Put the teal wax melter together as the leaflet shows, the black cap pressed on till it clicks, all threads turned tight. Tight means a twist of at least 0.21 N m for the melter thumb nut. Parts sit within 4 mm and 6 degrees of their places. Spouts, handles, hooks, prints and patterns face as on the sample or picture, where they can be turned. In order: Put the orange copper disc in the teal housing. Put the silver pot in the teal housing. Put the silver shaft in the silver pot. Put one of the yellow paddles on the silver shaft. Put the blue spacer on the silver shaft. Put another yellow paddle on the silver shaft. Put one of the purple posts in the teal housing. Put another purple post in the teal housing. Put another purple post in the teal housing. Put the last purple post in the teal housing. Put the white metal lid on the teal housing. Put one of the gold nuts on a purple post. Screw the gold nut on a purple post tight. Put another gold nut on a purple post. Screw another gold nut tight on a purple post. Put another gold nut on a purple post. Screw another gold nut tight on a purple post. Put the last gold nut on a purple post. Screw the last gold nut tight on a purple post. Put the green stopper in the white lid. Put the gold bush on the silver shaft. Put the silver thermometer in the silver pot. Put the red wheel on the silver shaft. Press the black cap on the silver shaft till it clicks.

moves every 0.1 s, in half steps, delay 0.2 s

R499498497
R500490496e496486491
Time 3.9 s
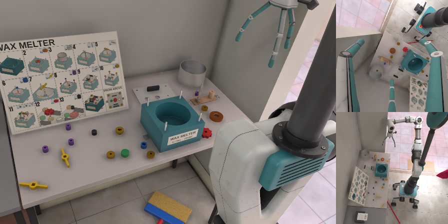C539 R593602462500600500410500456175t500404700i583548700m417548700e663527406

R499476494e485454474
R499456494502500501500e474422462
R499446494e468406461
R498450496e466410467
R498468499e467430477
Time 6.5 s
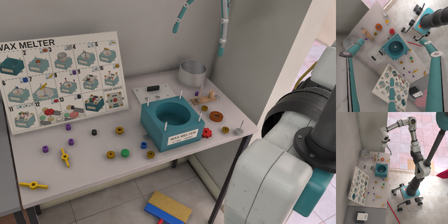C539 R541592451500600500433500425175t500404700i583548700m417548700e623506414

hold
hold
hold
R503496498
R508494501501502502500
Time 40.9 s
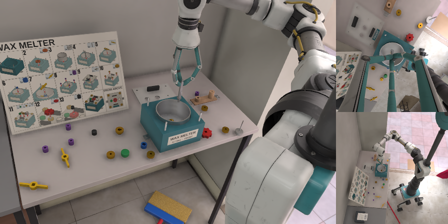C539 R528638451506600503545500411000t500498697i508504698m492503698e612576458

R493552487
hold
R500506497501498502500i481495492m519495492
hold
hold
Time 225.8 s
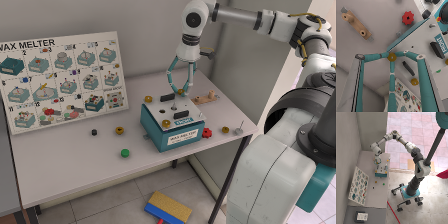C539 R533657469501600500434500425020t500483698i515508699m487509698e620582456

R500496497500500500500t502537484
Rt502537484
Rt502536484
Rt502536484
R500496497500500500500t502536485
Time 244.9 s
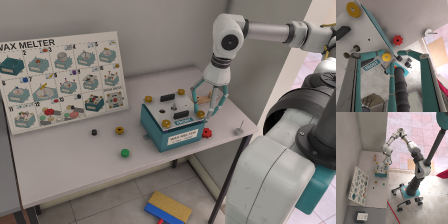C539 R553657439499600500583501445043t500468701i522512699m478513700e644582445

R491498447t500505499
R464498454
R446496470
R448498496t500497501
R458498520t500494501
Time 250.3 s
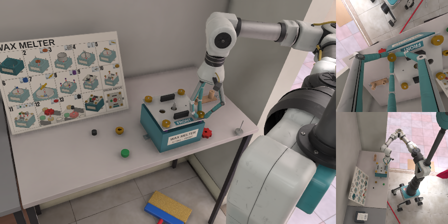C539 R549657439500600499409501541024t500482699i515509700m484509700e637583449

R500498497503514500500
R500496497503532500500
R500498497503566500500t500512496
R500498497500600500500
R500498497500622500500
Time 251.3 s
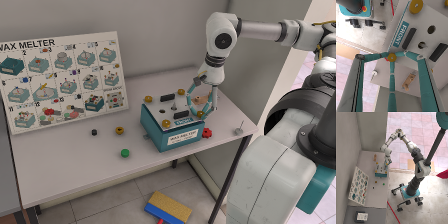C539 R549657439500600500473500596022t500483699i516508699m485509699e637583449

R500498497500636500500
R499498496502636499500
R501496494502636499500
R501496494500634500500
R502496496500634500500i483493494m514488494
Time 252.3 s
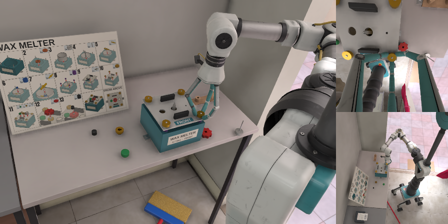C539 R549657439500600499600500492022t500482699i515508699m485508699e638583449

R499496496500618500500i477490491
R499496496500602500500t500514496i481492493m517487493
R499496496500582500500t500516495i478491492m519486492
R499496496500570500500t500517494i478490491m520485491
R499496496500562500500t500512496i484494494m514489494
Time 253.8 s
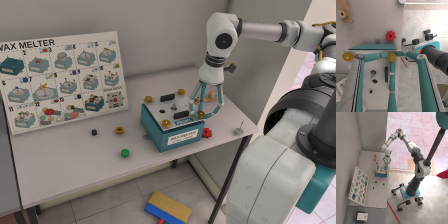C539 R549657439499600500499500400021t500482699i516507699m486509699e638583449

R500496497502508499500t500521493i471489488m523480488
R499494498502514499500t500534486i457481477m538472477
R499494498502520499500t500538483i451477472m544469472
R500494497500520500500t500538482i451477471m544468471
R500494497500518500500i450477471
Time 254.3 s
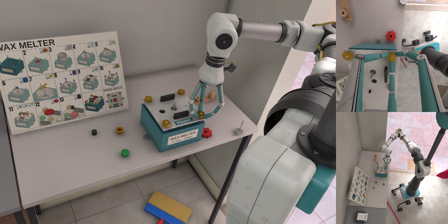C539 R549657439500600500499500400021t500483699i515508699m486508699e637583449

R500494497500516500500t500537483m543467471
R500494497500514500500
R500494497502514499500
R500494497502514499500
R500494497502514499500i449478471m543466471
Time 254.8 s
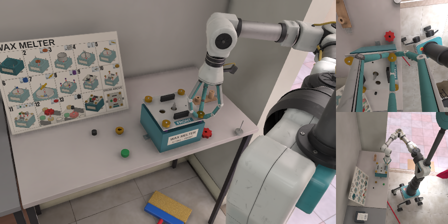C539 R549657440500600500488500401020t500484698i515507699m487509699e637583449

R500494497500514500500
R500494497500514500500
R500494497501514502500
R500494497501514502500i449479470m542465471
R500494497500514500500
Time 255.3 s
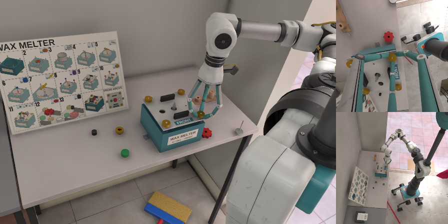C539 R549657440500600500478500402020t500484698i515507699m487510699e637584449

R499494496500514500500
R499494496502514499500
R499494496502514499500t501536484i448480470m542464471
R500494497502514499500
R500494497500514500500
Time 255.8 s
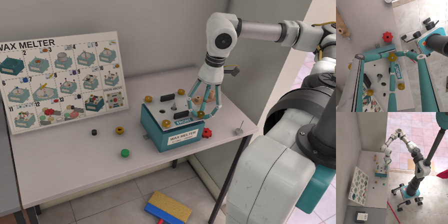C539 R549657440500600500469500405020t500484698i515507699m487510699e637584449

R500494497500514500500
R500494497500514500500t501536484i447481470m541463471
R500494497500514500500
R500494497500514500500
R500494497500514500500
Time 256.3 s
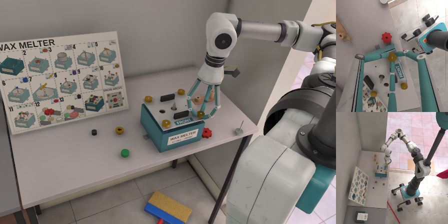C539 R549657440500600500461500408020t500484698i515507699m487510699e637584449

R499494496502514499500
R499494496502514499500t501536484m541462470
R499494496503516500500
R500494497501516502500
R500494497500516500500t501536484i446482469m540461470
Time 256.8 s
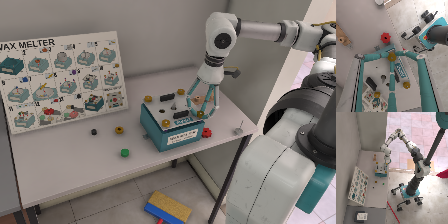C539 R549657440500600500454500411020t500484698i515507699m487510699e637584449

R500494497500514500500
R500494497500514500500
R500494497500514500500
R499494496500516500500
R499494496502516499500t501536484i446483469m540460470
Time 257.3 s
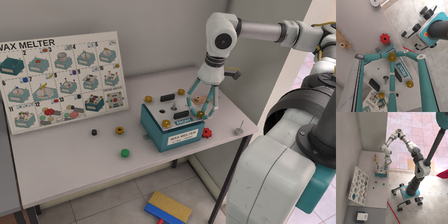C539 R549657440500600500445500416020t500484698i515507699m487509699e637584449

R499494496502516499500
R500494497500514500500
R500494497500514500500
Rt501536484i445484469m539460470
hold
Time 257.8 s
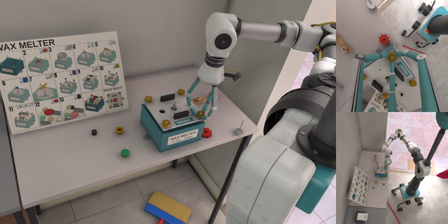C539 R549657440500600500438500421020t500484698i515507698m487509699e637584449

hold
hold
Rt501536485i445485469m539458470
hold
R499492496
Rt501536485
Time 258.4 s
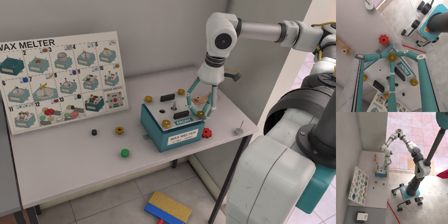C539 R549657440500600500436500423020t500484698i515508698m487509699e637584449

Rt501536485
Rt501536485i444485469
R502492496t501536485i444486469
Rt501536484m539458469
Rt501536484
R500492497500500500500t501519493i472489488m523481488
R500490497500490500500t500500501i500499500m501500500
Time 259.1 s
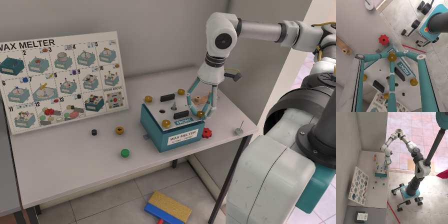C539 R549657439500600500436500423020t500484698i515508699m486509699e637584449

R500490497500486500500t500499500i501500500m500501500
Rt500499500i501501500m499500500
Rt500499499i501501499m499500499
Rt500498499i501501499m498500499
Rt500494500i504503500m494502500
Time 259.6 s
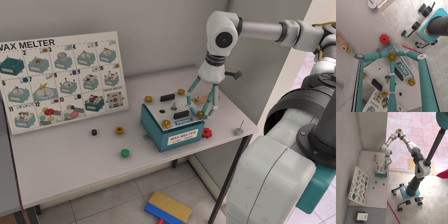C539 R549656439500600500441500420025t500481699i517509699m484511700e637584449

hold
Rt500497501
Rt500499501i501501501
R500500497
R500502497
hold
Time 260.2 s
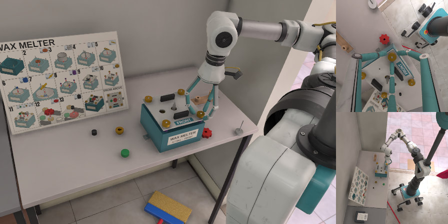C539 R549656440500600500441500419037t500475699i522512699m478513699e637584449

hold
R499498496
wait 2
R493472493502494499500
R478448486500486500500t500499500i501501500
R446442473500476500500e446486527
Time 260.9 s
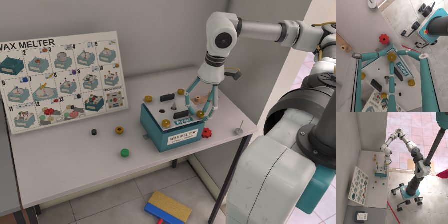C539 R549657439500600500441500419037t500475699i522512700m478513699e637584449

R415452460500468500500
R391472448502462499500
R379486442500460500500
R375494440500458500500
R375496440501460502500e356500523
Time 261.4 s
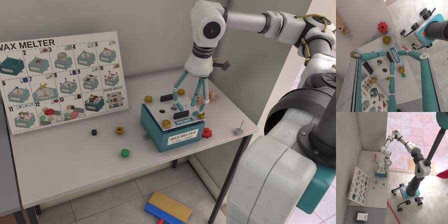C539 R538648434500600500455500411039t500474699i523513700m478513699e623582455

R375498440501458502500e356498513
R375500440501460502500e359498503
R378510440500458503500
R382526442498460501500
R395552447498460501500
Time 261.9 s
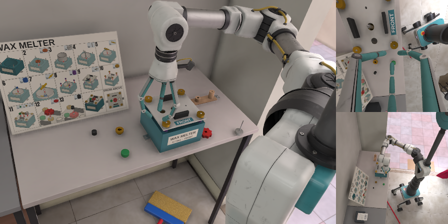C539 R509648421500600500486501401039t500474699i523513700m478513699e590582460

R411578456501460502500
R438602468501460502500
R462614478501460502500
R482608488500470503500
R494590495500480503500
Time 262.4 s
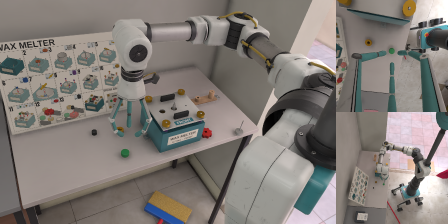C539 R490662412501600500515500401039t500474699i523513700m478513699e567588457

R499556496
R500526497
hold
hold
hold
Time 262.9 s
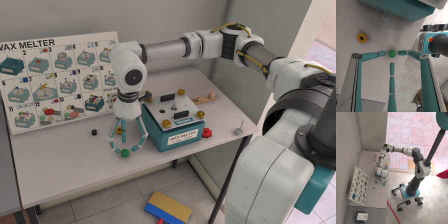C539 R488677412500600500527500404039t500474699i523513700m478513699e565596455

R500512497e500500500
R502526496
R502534496
R502532496
R502522496
hold
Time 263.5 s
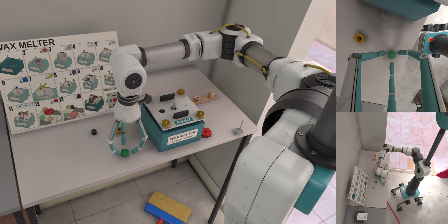C539 R488680412500600500527500404039t500474699i523513700m478513699e565597455

hold
Rt500502500i497498500m502498500
Rt500505500i495497500m504497500
hold
Rt500505500i495497500m504498500
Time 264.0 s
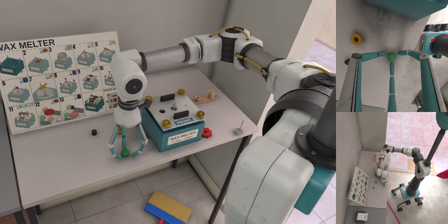C539 R489684411500600500527500404038t500474699i522513700m478513699e565598455

Rt500505500i495497500m504498500
Rt500505500i495497500m504498500
Rt500503499i496498498m504498499
Rt500508497i488493495m512493496
Rt500514495i481489492m519489492
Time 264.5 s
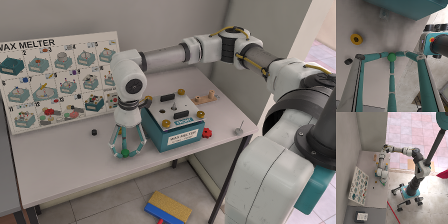C539 R489683411500600500527500404025t500481700i516509700m483510700e565598455

Rt500516494i479488491m521487491
hold
Rt500515495
hold
Ri480487492
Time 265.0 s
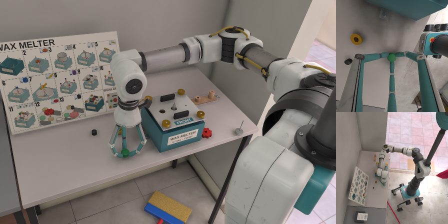C539 R489683411500600500527500404022t500483698i514509699m485509699e565598455

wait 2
R500468497
R503434500
R511398512
R525380524
R544382544
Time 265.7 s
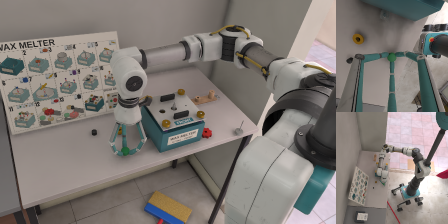C539 R489680411499600500527500404022t500483698i515509699m485509699e565597455

R563392563
R579412579
R588426587e622462515
R592444594
R591460592
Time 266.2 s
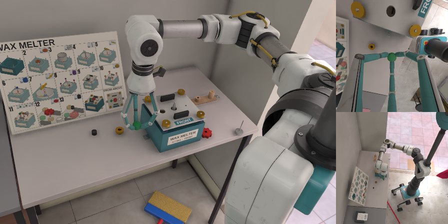C539 R498657422499600500527500404022t500483698i515509699m485509699e579586459

R575492577
R556520553
R530528528
R513518511
R503504500502500499500
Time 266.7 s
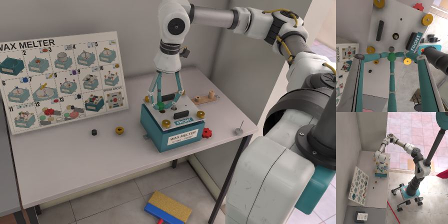C539 R515652439499600500527500404022t500482698i514509699m485510699e601583460

hold
hold
hold
R499498498
R497498500
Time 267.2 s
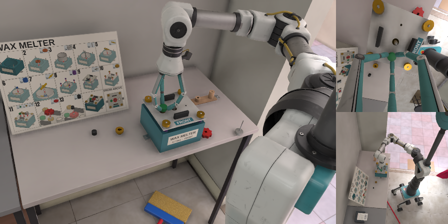C539 R517654441500600500527500404022t500482698i514509699m485510699e603584460

R497500500
R499504498t500514496i481486492m519486491
R500506497
R500508497
R500506497
R500504497
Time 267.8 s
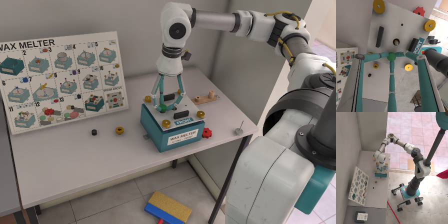C539 R516655441500600500527500404022t500481699i514508699m485509699e603584460

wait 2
Rt500508498i490494497m509493497
Rt500499500i499500500m500500501
Ri501500500m499500500
Rt500499500i502501500m499501500
Rt500498500m499501499
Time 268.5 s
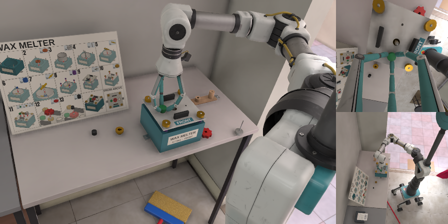C539 R516656441500600500527500404024t500481699i515509699m484509699e603585460

hold
R499492496t500499500i501500500
R499486496t500501500
R498480497
R498478497i502501500m499500501
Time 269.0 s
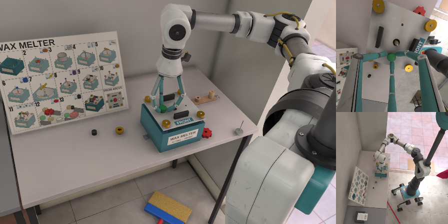C539 R516656441500600500527500404028t500478699i517510699m483511699e603585460

R499482498t500499500
Rt500499500
R500492497i501501500m499500500
hold
Rt500505500i495497500m505497500
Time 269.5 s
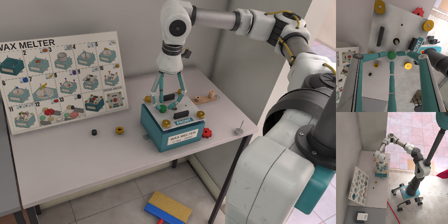C539 R516653441500600500527500404030t500478699i519510699m482511699e603584460

R500498497t500511500i490494500m510494500
Rt500511500i490494500m510495500
Rt500504499i495497498m505497498
Rt500501500i499500500m501499500
Rt500502499i497498499m503498499
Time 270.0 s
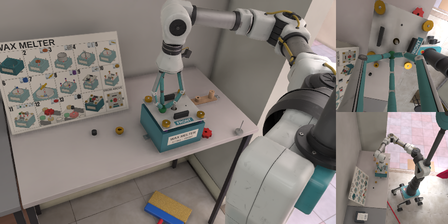C539 R516653441500600500527500404011t500488699i511506700m490506700e603584460

Rt500509498i489494497m511494497
Rt500500501i500500501m500500501
Rt500501500i498499499m502499499
Rt500498501i502502501m497502501
hold
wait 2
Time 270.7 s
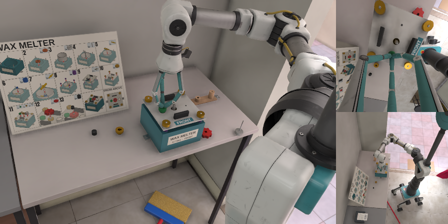C539 R516653441500600500527500404001t500492699i506503698m495503698e603584460

R499498496
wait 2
R500502497
R500508497
R500512497
R499516498
R499518498i501500501
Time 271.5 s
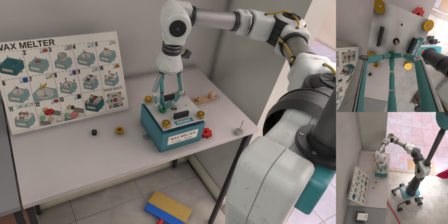C539 R516653441500600500527500404005t500491699i507505699m492504699e603584460

R499518498
R499518498t500499501m499500501
R502518499i502500501
R502518499
R502522499t500498501
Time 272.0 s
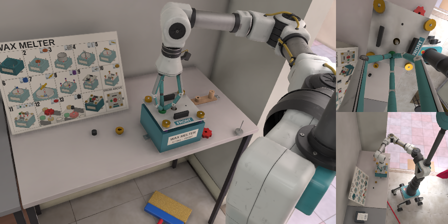C539 R516655441500600500527500404004t500492699i507504699m493505699e603585460

Rm498500502
Ri503501502
Rt500497502m497500502
hold
hold
R490482497499494498500t500490502i509504502m491503502
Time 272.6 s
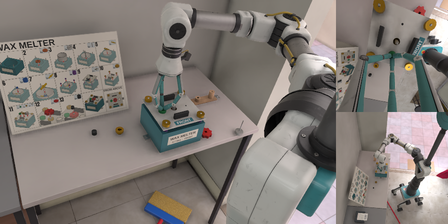C539 R516655441499600500527501404004t500492699i507505699m493505699e603585460

R475466496499486498500t500491502i508503502m492502502
R436460494500476500500t500486501i513506502m487506502
R402466487502468499500t500491499i509505499m491506499
R373488485502464499500t500491499i508505499m492506499
R361510485500460500500i504503499
R369540486500460500500
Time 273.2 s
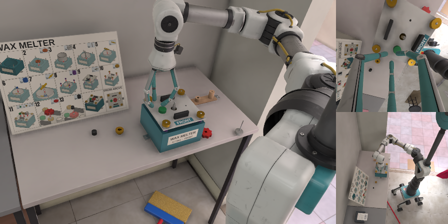C539 R508650441500600500537500407032t500478700i520510701m481510701e594584460

R387564488501460502500i500501500
R421596490501460502500
R454616494501462502500e458550486
R479616495501472502500e484546492
R493598497501482502500
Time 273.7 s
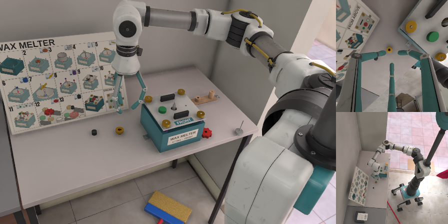C539 R483659439501600500562499421042t500473700i523514700m476513700e569588457

R499562496
hold
hold
R500500497
hold
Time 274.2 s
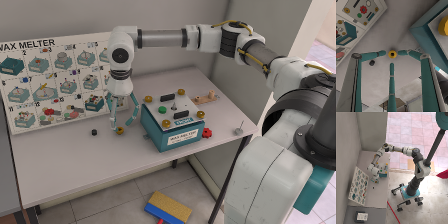C539 R480677438501600500572499431042t500473700i523514700m476513700e566595456

hold
R500512497
R502526496
R502534496
R502532496
R499520496
